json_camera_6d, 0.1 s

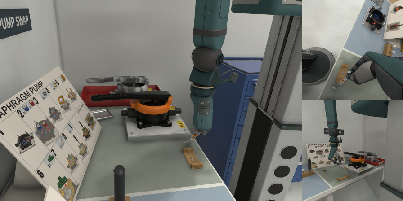R 153 91 676, 5 51 86, -14 86 -50, 0, tips 17 42 123, 17 51 124, 6 45 62. Base. Camera 478, 4 -92 -39
{"arm": {"position": [0.153, 0.091, 0.676], "rotation": [0.989, 0.097, -0.112, -0.140, 0.857, -0.496], "gripper": 0.000, "thumb": [0.017, 0.042, 0.123], "index": [0.017, 0.051, 0.124], "middle": [0.006, 0.045, 0.062]}, "base": [0.000, 0.000, 0.000]}

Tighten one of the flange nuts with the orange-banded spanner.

{"arm": {"position": [0.155, 0.105, 0.667], "rotation": [0.989, 0.098, -0.110, -0.140, 0.856, -0.498], "gripper": 0.000, "thumb": [0.019, 0.061, 0.115], "index": [0.020, 0.034, 0.115], "middle": [0.006, 0.045, 0.062]}, "base": [0.000, 0.000, 0.000]}
